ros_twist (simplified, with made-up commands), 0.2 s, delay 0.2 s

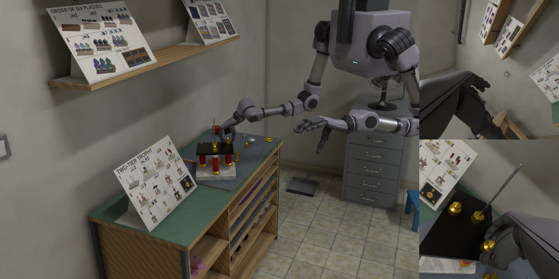R 498 -377 180, -1 0 -100, 78 -63 -1, 26, tips 15 25 124, 22 66 125, 5 67 126, -12 42 56, -28 40 52. L 420 286 427, 75 4 -65, -65 20 -73, 96, tips 15 12 123, 26 -105 124, 5 -106 125, -16 -106 122, -40 -102 103. Base. Camera 1111 1415 975, -25 -89 -38, -96 29 -4

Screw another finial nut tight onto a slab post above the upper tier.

right_twist: {linear: {x: -0.006, y: 0.001, z: -0.001}, angular: {x: -0.01, y: 0.01, z: 2.09}}
right_gripper: {position: 0.025}
right_thumb: {thumb_x: 0.001, thumb_y: 0.005, thumb_z: 0.000}
right_index: {index_x: 0.000, index_y: 0.000, index_z: 0.000}
right_middle: {middle_x: 0.000, middle_y: -0.009, middle_z: 0.000}
right_ring: {ring_x: 0.001, ring_y: -0.006, ring_z: 0.022}
right_little: {little_x: -0.001, little_y: 0.000, little_z: 0.009}
left_twist: {linear: {x: 0.000, y: 0.000, z: 0.000}, angular: {x: 0.00, y: 0.00, z: 0.00}}
left_gripper: {position: 0.096}
left_thumb: {thumb_x: 0.000, thumb_y: 0.000, thumb_z: 0.000}
left_index: {index_x: 0.000, index_y: 0.000, index_z: 0.000}
left_middle: {middle_x: 0.000, middle_y: 0.000, middle_z: 0.000}
left_ring: {ring_x: 0.000, ring_y: 0.000, ring_z: 0.000}
left_little: {little_x: 0.000, little_y: 0.000, little_z: 0.000}
cmd_vel: {linear: {x: 0.000, y: 0.000}, angular: {z: 0.00}}
